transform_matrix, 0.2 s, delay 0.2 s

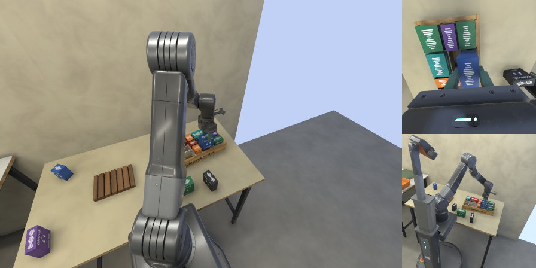R 454 -342 139, 0 0 -100, -100 -8 0, 43. Base. Camera -95 -38 769, 64 -32 -70, -44 -90 0
matrix: 0.084 -0.996 -0.001 0.454 -0.996 -0.084 0.000 -0.342 0.000 0.001 -1.000 0.139; gripper: 0.043
base: 0.000 0.000 0.000

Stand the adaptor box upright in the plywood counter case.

matrix: 0.084 -0.996 -0.001 0.453 -0.996 -0.084 0.000 -0.341 0.000 0.001 -1.000 0.125; gripper: 0.041
